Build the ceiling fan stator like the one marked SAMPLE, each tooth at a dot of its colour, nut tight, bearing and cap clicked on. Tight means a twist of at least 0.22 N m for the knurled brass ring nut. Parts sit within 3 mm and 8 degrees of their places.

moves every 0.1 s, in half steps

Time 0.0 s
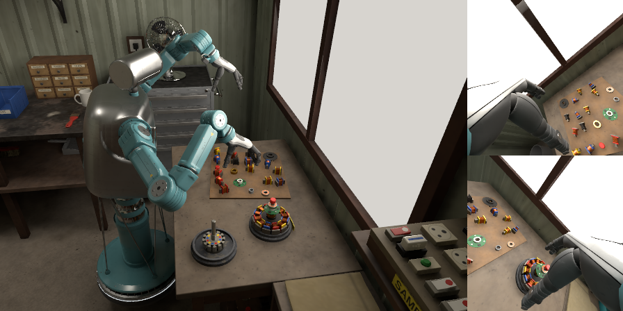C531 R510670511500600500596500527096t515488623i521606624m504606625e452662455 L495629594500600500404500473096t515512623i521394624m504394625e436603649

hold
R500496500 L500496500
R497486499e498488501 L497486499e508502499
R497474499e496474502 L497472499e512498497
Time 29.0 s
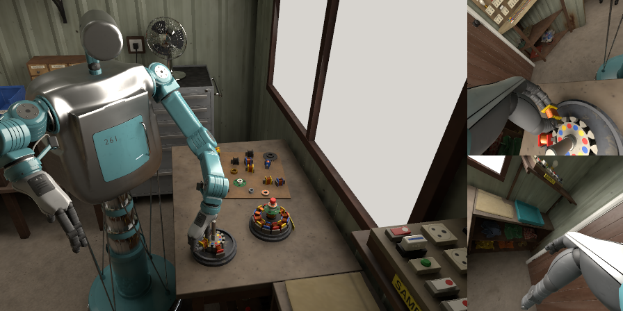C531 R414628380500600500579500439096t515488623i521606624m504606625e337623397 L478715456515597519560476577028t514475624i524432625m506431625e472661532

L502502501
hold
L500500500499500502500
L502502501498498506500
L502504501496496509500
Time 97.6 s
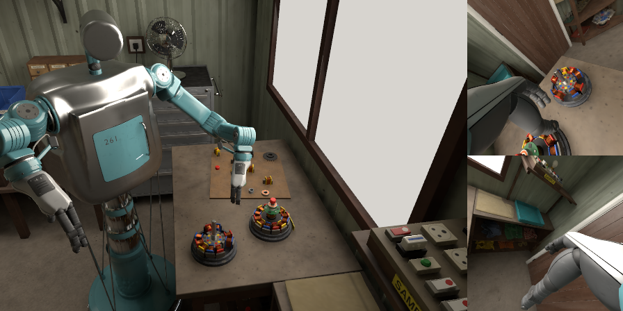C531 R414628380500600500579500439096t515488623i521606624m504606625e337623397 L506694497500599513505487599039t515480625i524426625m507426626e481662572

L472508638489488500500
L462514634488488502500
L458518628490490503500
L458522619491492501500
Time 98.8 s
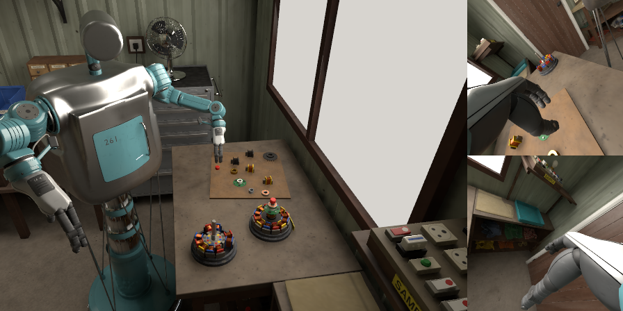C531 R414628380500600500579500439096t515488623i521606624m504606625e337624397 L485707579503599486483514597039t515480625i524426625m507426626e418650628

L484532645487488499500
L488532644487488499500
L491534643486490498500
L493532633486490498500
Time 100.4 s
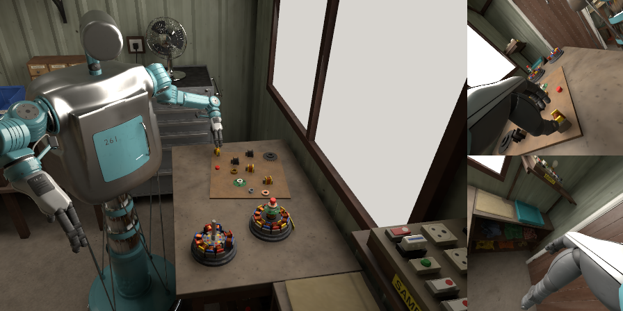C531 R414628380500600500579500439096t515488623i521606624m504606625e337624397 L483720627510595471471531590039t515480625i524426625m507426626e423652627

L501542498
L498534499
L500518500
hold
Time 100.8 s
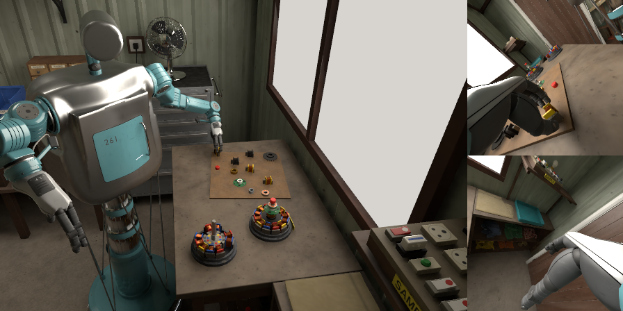C531 R414628380500600500579500439096t515488623i521606624m504606625e337624397 L483726627509595470470531590039t515480625i524426625m507426626e427655625

L500500500
hold
Lt500496500i500503500m500503500
Lt500491500i500508500m500509500
L500502500t500491500i500509500m500509500
Lt500496499i500500499m500501499
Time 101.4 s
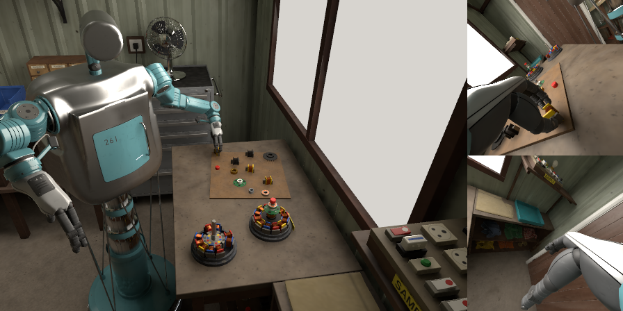C531 R414628380500600500579500439096t515488623i521606624m504606625e337624397 L483726627509595470470531590031t515476625i524431626m507431626e427655625

Lt501490497i499501499m500502498
Lt502484495i499504498m499505496
Lt501486496m499506497
L500496500t501486496i499509498m500509497
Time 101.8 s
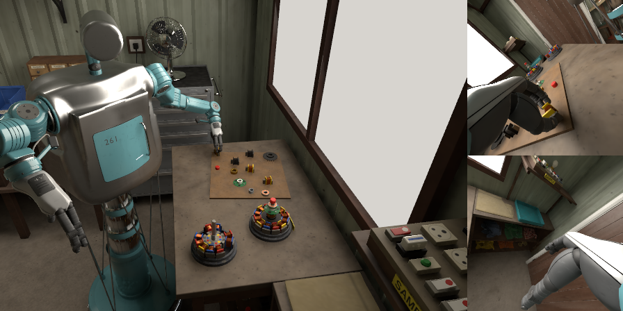C531 R414628380500600500579500439096t515488623i521606624m504606625e337624397 L483726627509595471470531590029t515474624i524429625m506430625e427656625

L501492498
L501488487502498501500i499508499
L498484473506496502500m499507499
L495478448509494504500e435488501
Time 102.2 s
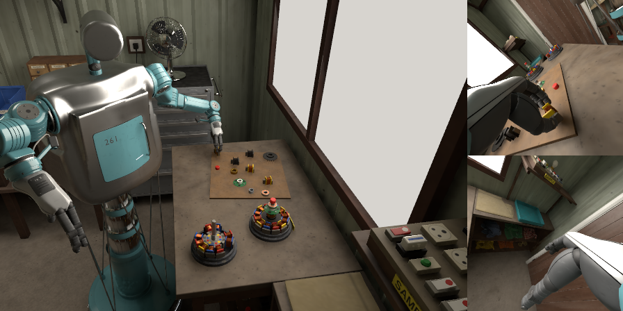C531 R414628380500600500579500439096t515488623i521606624m504606625e337624397 L483724624509596473468529590029t515475624i524431625m507431625e422655625

L495474422516492504500e425484499
L494474394519490508500e422484494
L494474372519486508500e431496483
L494474361517484507500e445510475
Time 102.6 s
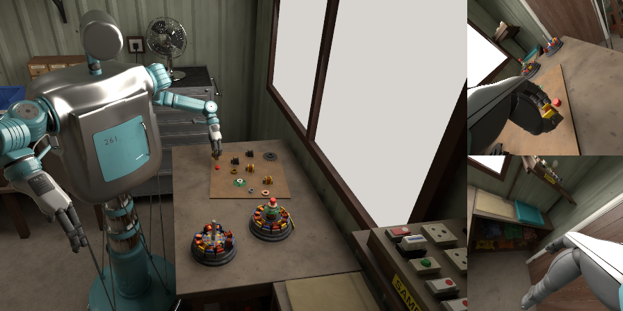C531 R414628380500600500579500439096t515488623i521606624m504606625e337623397 L482719604505599486460515591029t515475624i523431625m506431625e407652624

L494472357515484506500e466514477
L495474355512484507500e486518481
L495474355510484506500e502532473
L494474357507484505500e511552457
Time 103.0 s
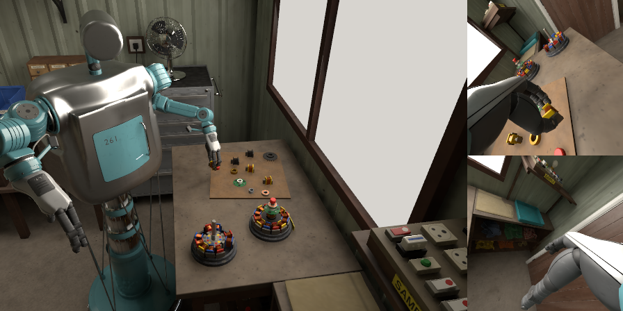C531 R414628380500600500579500439096t515488623i521606624m504606625e337623397 L480714574501600498449503586029t515475624i523431625m506431625e403657619

L493476359506484502500e518564445
L492480361502484501500e525568434
L493484363500484500500e526570420
L493490363496484498500e537558426
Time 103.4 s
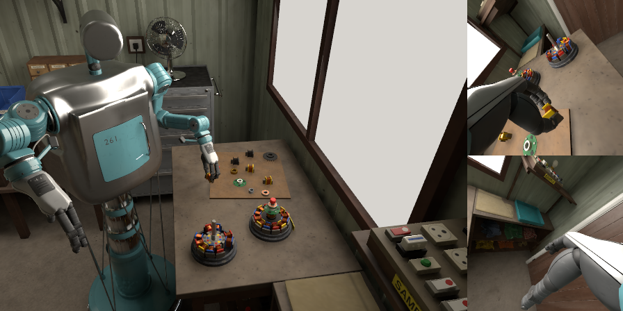C531 R414628380500600500579500439096t515488623i521606624m504606625e337624397 L478709544500600500440500580029t515475624i523431625m506431625e408671605

L494496361495484496500e546546437
L493500363492484494500e546540437
L492500363490484492500e547536433
L490500362489484489500t500485496m500507497e549530434
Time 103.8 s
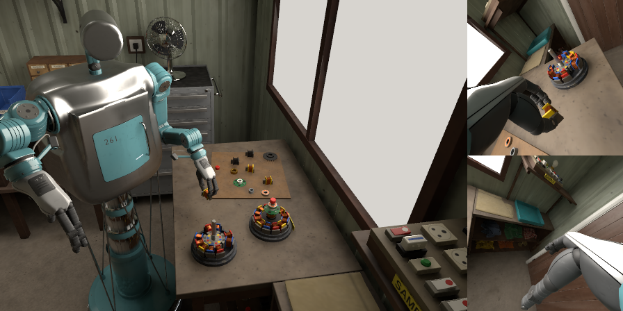C531 R414628380500600500579500439096t515488623i521606624m504606625e337624397 L477709514504600496431506572029t515475624i523431625m506431625e418681590

L488500365486484486500e550524432
L489502374486486486500e546518435
L492502389486488486500e543512438
L493510413487492488500e538506455
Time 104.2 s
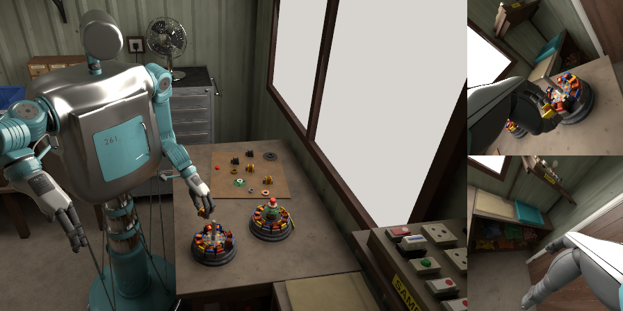C531 R414628380500600500579500439096t515488623i521606624m504606625e337623397 L476709486516598488425520563029t514475624i523431625m506431625e428685575

L493522439490494492500e536504471
L497528466493496495500e534500490
L499528487497498497500e531498504
L501518498e519496506
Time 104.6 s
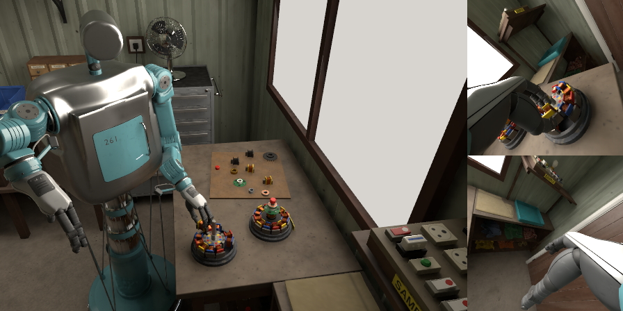C531 R414628380500600500579500439096t515488623i521606624m504606625e337624397 L475714477521596484424526559029t514475624i523431625m506431625e435685571

L500508500
hold
hold
hold
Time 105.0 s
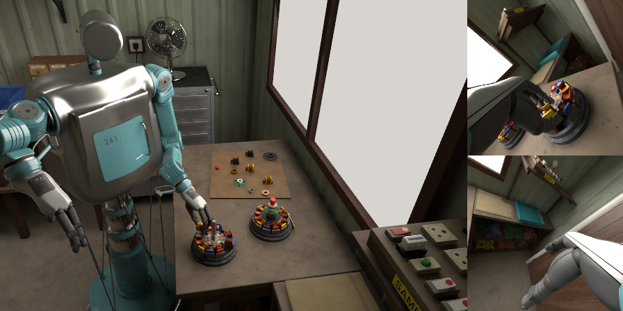C531 R414628380500600500579500439096t515488623i521606624m504606625e337623397 L475715477521596484424526559029t514475624i523431625m506431625e436685572

L500504500497502503500
L501508498493502506500
L502510501
L500512500
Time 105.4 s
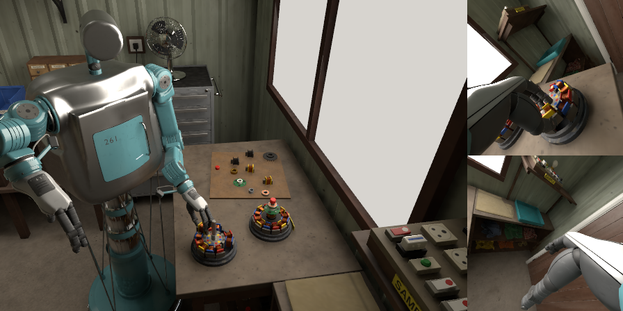C531 R414628380500600500579500439096t515488623i521606624m504606625e337623397 L475717477518596481424526559029t514475624i523431625m506431625e436685573

L498512499500502500500
L498512499
L500512500
L500512500
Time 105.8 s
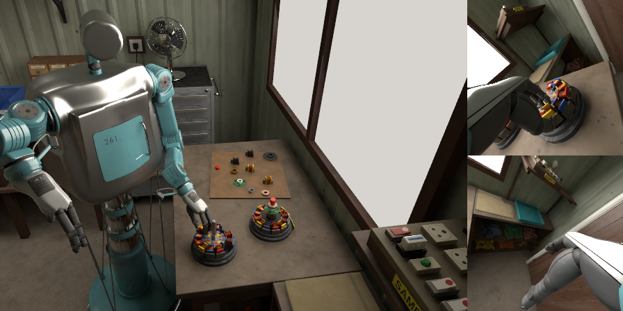C531 R414628380500600500579500439096t515488623i521606624m504606625e337623397 L475719477518596481424526560029t514475624i523431625m506431625e436685573

L500510500
L500510500
L500510500
L500510500
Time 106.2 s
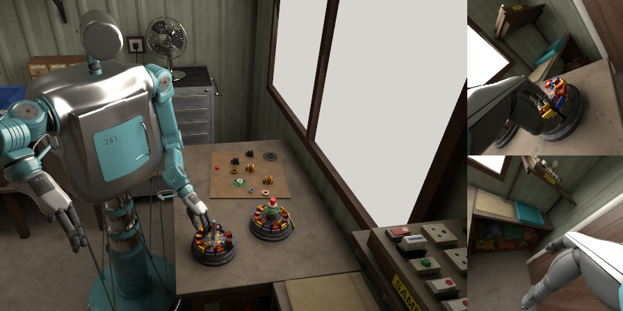C531 R414628380500600500579500439096t515488623i521606624m504606625e337623397 L475722477518596481424526560029t514475624i523431625m506431625e436685573

hold
hold
Lt501489498i500505499m500505499
L500498500t500496500i500502500m500502500
L501486503t500501500i500499500m500499500
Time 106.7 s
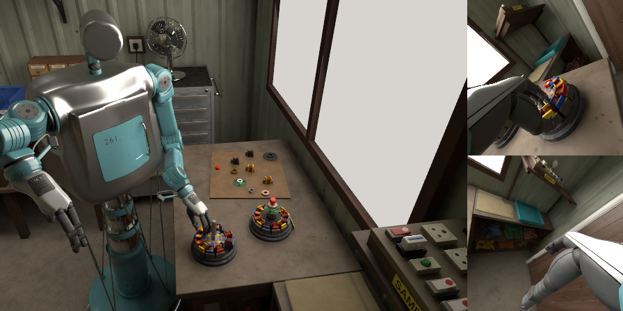C531 R414628380500600500579500439096t515488623i521606624m504606625e337623397 L475722477518596481424526560030t514476624i524431625m506431625e435685573

L503472508502498501500i500499500m500499500
L513462527503494503500t500502500i500498500m500498500
L523462548504492506500t500503500i500497500m500497500
L538476576506488507500i500497500
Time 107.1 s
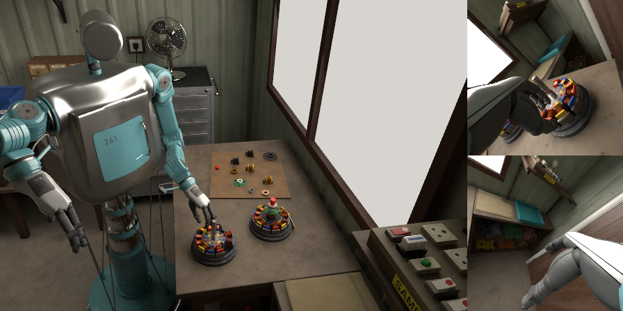C531 R414628380500600500579500439096t515488623i521606624m504606625e337623397 L478715482517597483421523557034t514477624i524428625m506428625e437684576

L549492598509484510500t501503500e523482566
L552500614510482513500m500499500e527476576
L558500621509480515500e525468582
L559500624509478515500e523462581
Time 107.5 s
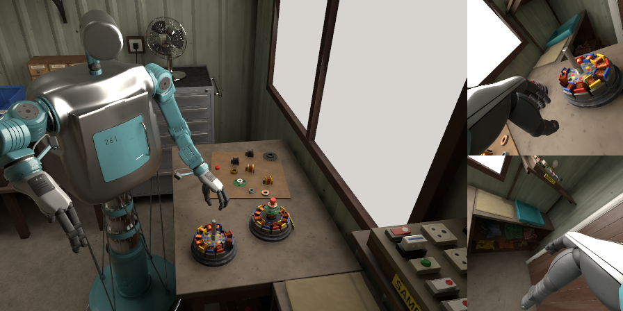C531 R414628380500600500579500439096t515488623i521606624m504606625e337624397 L488714506509599491413513548039t515480624i524427625m506426625e442679592

L561498626509478515500
L561500626509480515500
L561500625509480515500
L561502626508478516500
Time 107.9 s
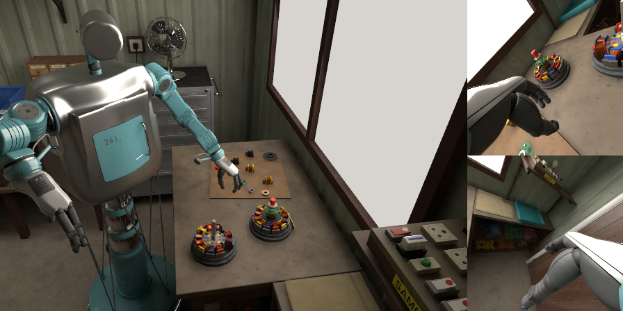C531 R414628380500600500579500439096t515488623i521606624m504606625e337624397 L501714533499600498406500534039t515480624i524427625m506426625e446668609

L559504626508478516500
L559506626507480516500
L561508626507480516500
L561510626507480516500e515448537
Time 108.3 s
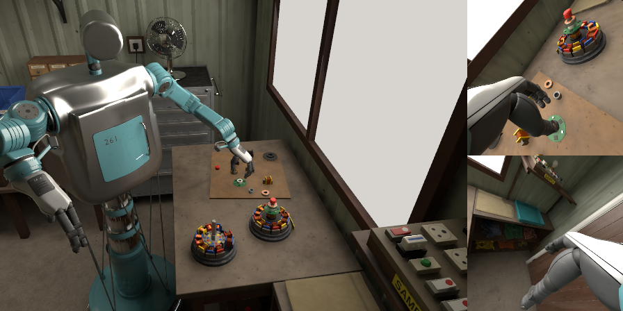C531 R414628380500600500579500439096t515488623i521606624m504606625e337624397 L513715561487599501403487519039t515480624i524427625m506426625e449656621

L558510621505480515500e519454527
L552508606503482514500
L542508587502486512500
L529506562501490507500
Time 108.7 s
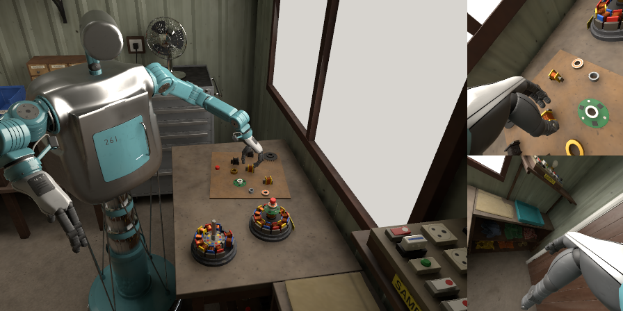C531 R414628380500600500579500439096t515488623i521606624m504606625e337624397 L524717584476597501403476506039t515480624i524427625m506426625e453648625

L517504537503494503500
L508502518
hold
L498502499500500500500
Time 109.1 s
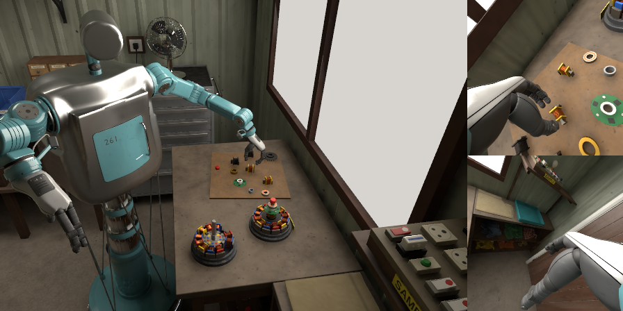C531 R414628380500600500579500439096t515488623i521606624m504606625e337624397 L526717589474597501403474504039t515480624i524427625m506426625e454647625

hold
L499504497
L501520498
L501536498
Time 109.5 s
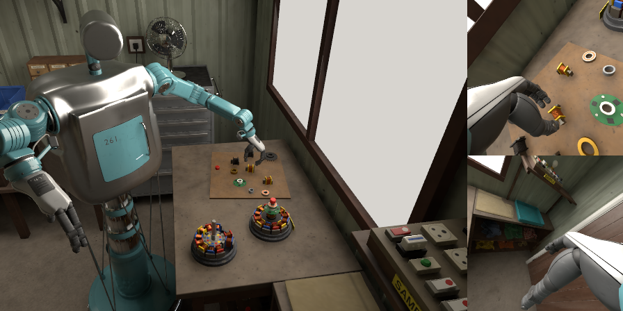C531 R414628380500600500579500439096t515488623i521606624m504606625e337624397 L526719589474597501403474504039t515480624i524427625m506426625e454648624

L498538499
L498532499
L500518500
hold
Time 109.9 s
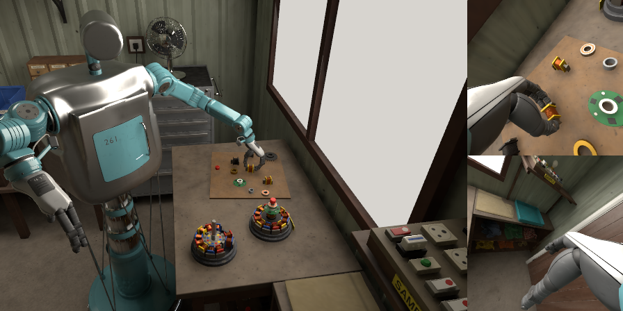C531 R414628380500600500579500439096t515488623i521606624m504606625e337624397 L526726588474597501403474504039t515480624i524427625m506426625e454651622

L500500500
hold
L500500500499500502500
hold
Lt500494500i500506500m500505500
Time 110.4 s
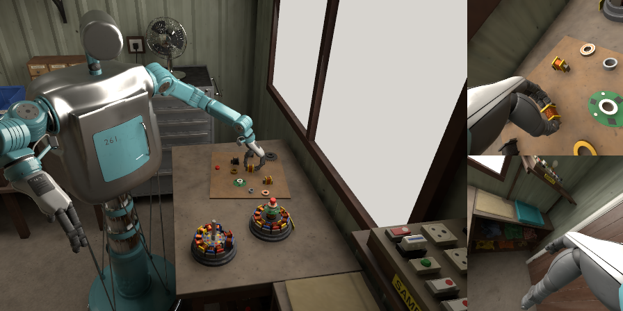C531 R414628380500600500579500439096t515488623i521606624m504606625e337624397 L526726588474596501404474504039t515480624i524427625m506426625e454651622

L499502502t500489500i500511500m500511500
Lt500491500i500508500m500508500
Lt500497499i500500499m500499499
Lt501490497i499501498m500500498
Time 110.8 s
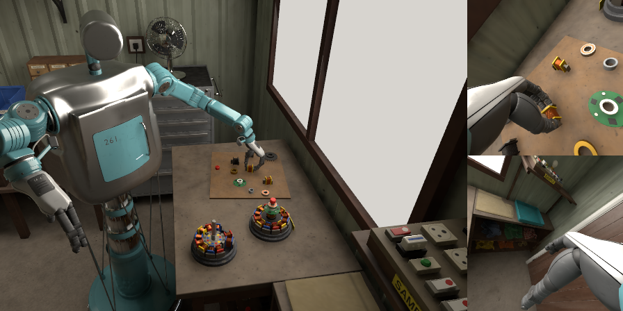C531 R414628380500600500579500439096t515488623i521606624m504606625e337624397 L526726588474596501404474504031t515477625i524432626m507431626e454651622

Lt501484496i499504498m500503498
Lt501486496m500505498
Lt501486496i499508498m499507498
Li499509498m499508498
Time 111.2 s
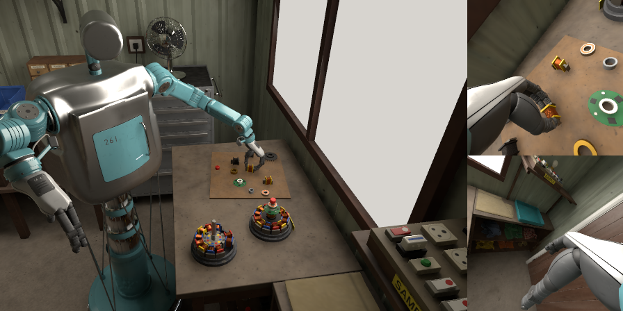C531 R414628380500600500579500439096t515488623i521606624m504606625e337624397 L526726588473596501404473504029t515475624i524431625m506430625e454651622

L501498498
L499492493t501486497
L497484481501502498500
L491478458501506498500
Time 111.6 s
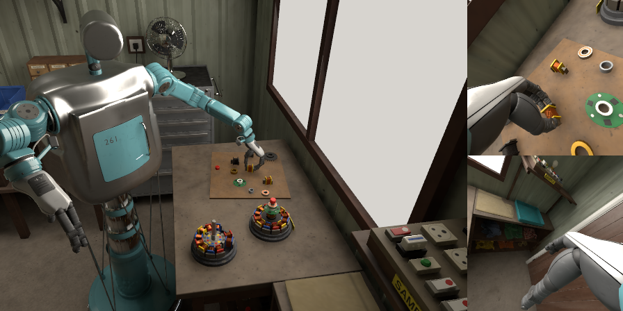C531 R414628380500600500579500439096t515488623i521606624m504606625e337624397 L525724586474597501404474505029t515475624i524431625m506431625e454651622

L485476427500510500500
L481474399500514500500
L477474378500518500500
L472476368500520500500
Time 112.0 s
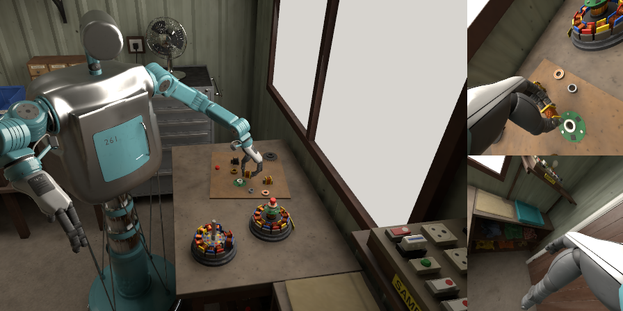C531 R414628380500600500579500439096t515488623i521606624m504606625e337624397 L521719563475597505405474515029t515475624i524431625m506431625e458654618

L470476362498518499500
L470476362498518499500
L470476362500520500500
L472476363500520500500
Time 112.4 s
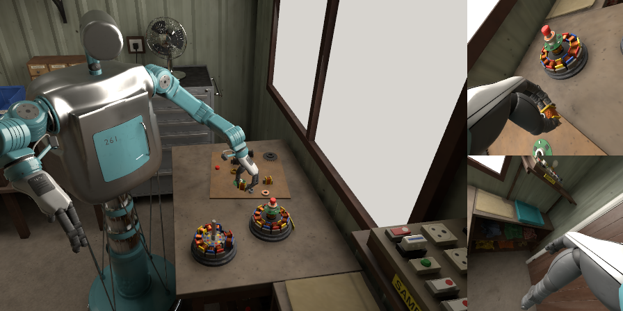C531 R414628380500600500579500439096t515488623i521606624m504606625e337624397 L514714534476597508408475529029t515475624i524431625m506431625e465663603

L472476363497518501500
L472478363497518501500
L472484363498520499500
L472490363498520499500
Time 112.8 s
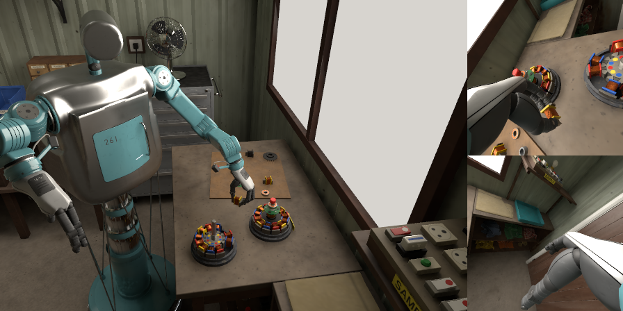C531 R414628380500600500579500439096t515488623i521606624m504606625e337624397 L508710504477597511413475542029t515475624i524431625m506431625e471670580

L470494362498518499500
L470496362498518499500
L472498363498520499500
L474500373498518499500
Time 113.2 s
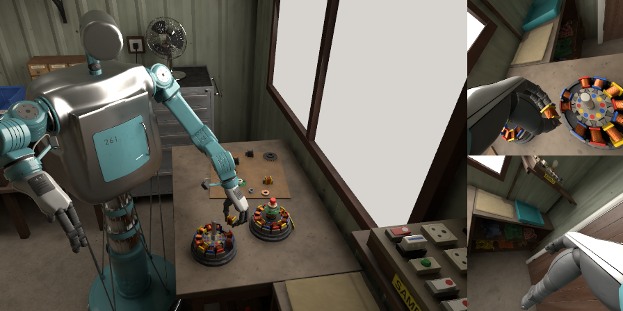C531 R414628380500600500579500439096t515488623i521606624m504606625e337624397 L502709475479597513419475554029t515475624i524431625m506431625e472670554

L476500391498514499500
L482506417498510499500
L488514445498508499500
L494524472
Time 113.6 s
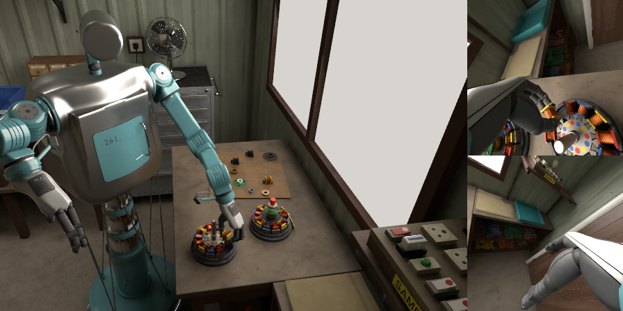C531 R414628380500600500579500439096t515488623i521606624m504606625e337624397 L499711459481597515423476559029t515475624i524431625m506431625e470666538

L497528490
L498524499
hold
hold
